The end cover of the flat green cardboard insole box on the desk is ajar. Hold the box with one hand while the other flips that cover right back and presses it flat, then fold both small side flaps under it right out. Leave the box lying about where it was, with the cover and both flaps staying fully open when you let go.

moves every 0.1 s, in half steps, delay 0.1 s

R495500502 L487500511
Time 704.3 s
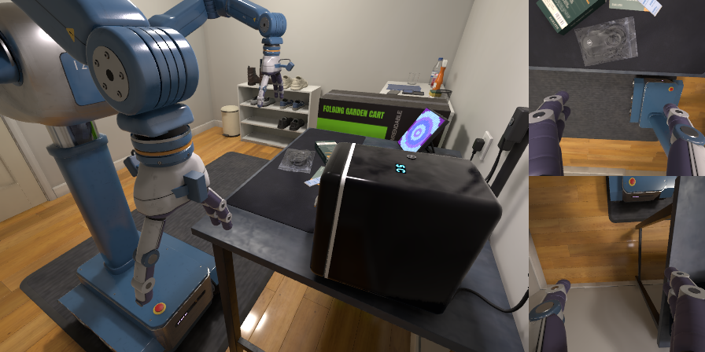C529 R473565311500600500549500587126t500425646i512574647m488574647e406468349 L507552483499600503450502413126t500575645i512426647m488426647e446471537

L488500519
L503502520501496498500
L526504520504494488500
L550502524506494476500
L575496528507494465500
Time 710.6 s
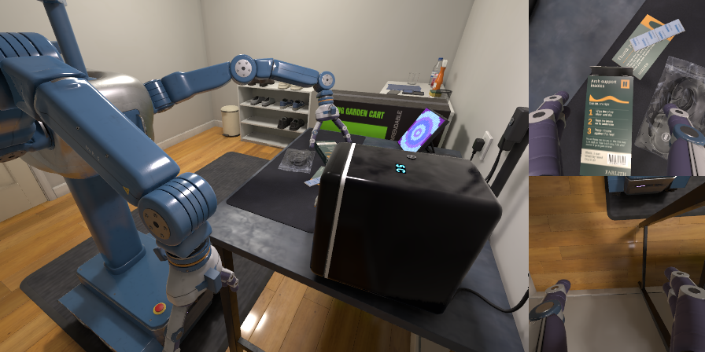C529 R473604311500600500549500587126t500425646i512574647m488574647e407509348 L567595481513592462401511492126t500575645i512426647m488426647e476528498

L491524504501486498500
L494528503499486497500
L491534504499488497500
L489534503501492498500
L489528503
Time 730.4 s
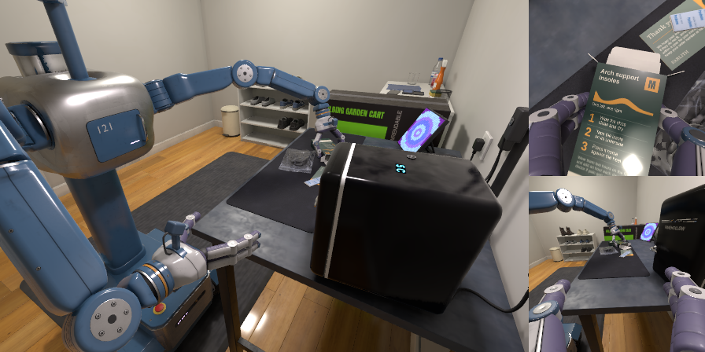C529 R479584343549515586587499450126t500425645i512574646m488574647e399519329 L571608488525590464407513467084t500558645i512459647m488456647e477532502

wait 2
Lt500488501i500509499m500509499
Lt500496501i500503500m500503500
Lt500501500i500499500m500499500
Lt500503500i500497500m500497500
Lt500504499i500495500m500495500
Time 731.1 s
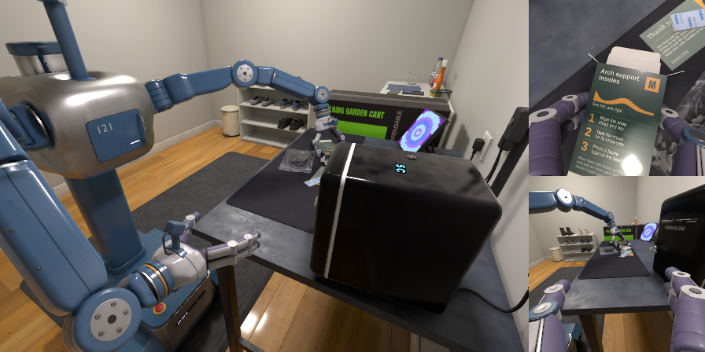C529 R479584343549515586587499450126t500425645i512574646m488574646e399519329 L571608488525590464407513467087t500560645i512457647m488454646e477532502

Lt500512499i500478499m500481499
Lt500512500i500476500m500479500
Lt500507501
Lt500500501
hold
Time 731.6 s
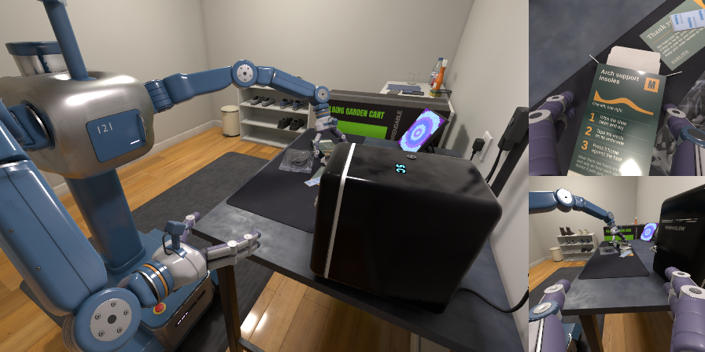C529 R479584343549515586587499450126t500425645i512574646m488574647e399519329 L571608488525590464407513467123t500572645i512432647m488432646e477532502

hold
Lt500499500
L486496504
L485476503
L483450502
L478420502
L474404502
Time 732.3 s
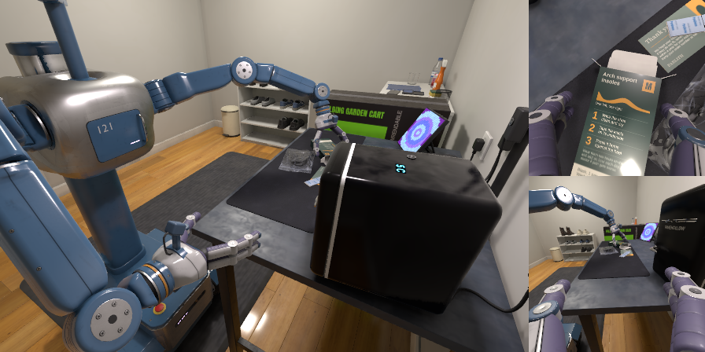C529 R479584343549515586587499450126t500425645i512574646m488574646e399519329 L571603488525590464407513467121t500570645i512432647m488431646e475529503

L472408501
L473428504
L479456505
L485480503
L487494502
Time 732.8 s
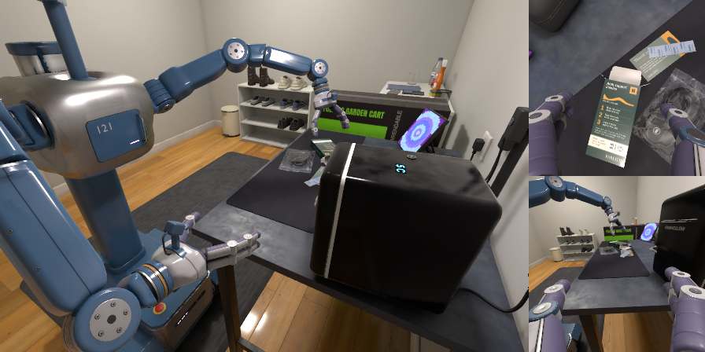C529 R478583343549514586587499451126t500425645i512574646m488574647e399519329 L568583488526590464407513466121t500570645i512432647m488431646e470516507

hold
hold
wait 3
L491500504
hold
hold
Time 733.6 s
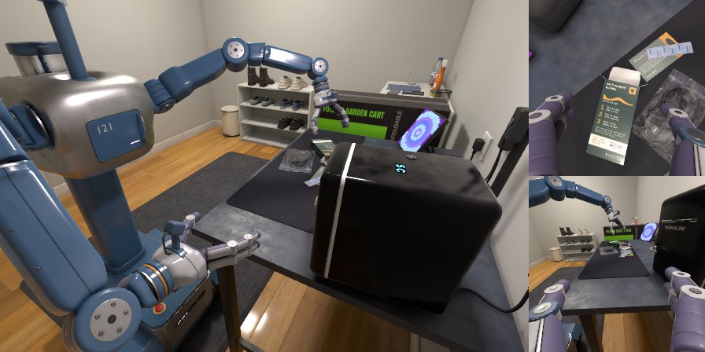C529 R479584343549514586587499450126t500425645i512574646m488574646e399519329 L568582488525590464407513467121t500570645i512432647m488431646e470516507

hold
hold
hold
hold
hold
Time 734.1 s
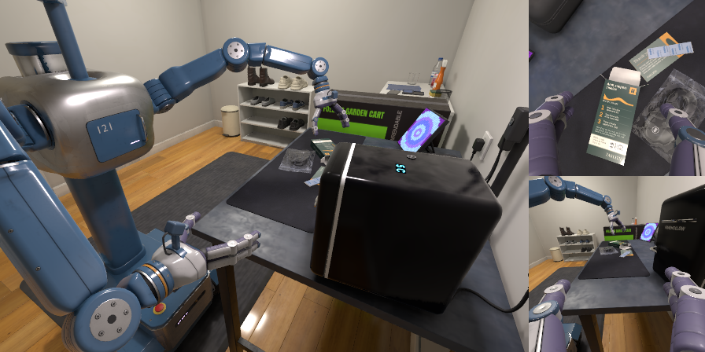C529 R479584343549515586587499450126t500425645i512574646m488574646e399519329 L568582488525590464407513467121t500570645i512432647m488431646e470516507

hold
hold
hold
hold
hold
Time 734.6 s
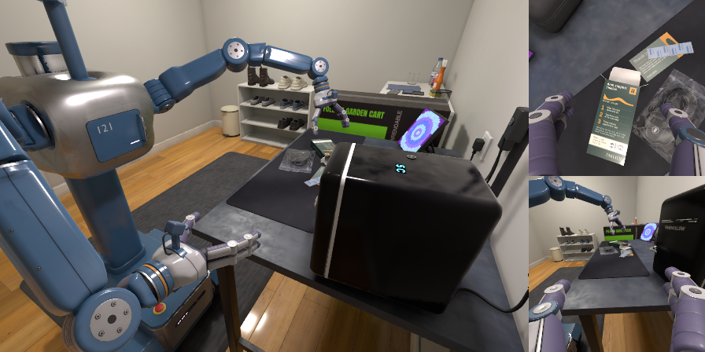C529 R479584343549515586587499450126t500425645i512574646m488574647e399519329 L568582488525590464407513467121t500570645i512432647m488431646e470516507

done
